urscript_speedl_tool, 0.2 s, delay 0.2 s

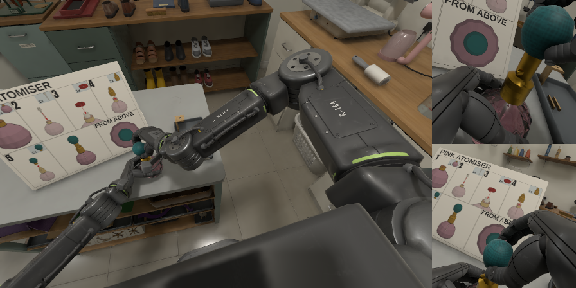R -223 426 284, -58 82 4, -48 -38 79, 32, tips 14 17 104, 20 62 105, 6 61 105, -9 36 47, -18 35 43. L -221 531 288, 71 47 53, 60 0 -80, 66, tips 13 1 104, 18 -75 106, 3 -80 106, -10 -79 102, -23 -75 91. Base. Camera 567, 0 82 57, 100 0 0

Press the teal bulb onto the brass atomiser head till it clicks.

speedl(in_tool([0.001, -0.002, 0.004, 0.00, 0.00, 0.00]), a=5) # right
rq_move(199) # right
set_thumb([-0.008, -0.086, 0.047]) # right
set_index([0.007, 0.050, 0.020]) # right
set_middle([-0.001, 0.044, 0.023]) # right
set_ring([0.000, 0.000, 0.000]) # right
set_little([0.000, 0.000, 0.000]) # right
speedl(in_tool([-0.003, 0.000, 0.000, 0.00, 0.00, 0.00]), a=5) # left
rq_move(93) # left
set_thumb([0.001, 0.058, 0.005]) # left
set_index([0.001, -0.032, 0.000]) # left
set_middle([0.001, -0.019, 0.003]) # left
set_ring([-0.005, -0.011, -0.003]) # left
set_little([0.000, 0.000, 0.000]) # left
set_base([0.000, 0.000, 0.00])
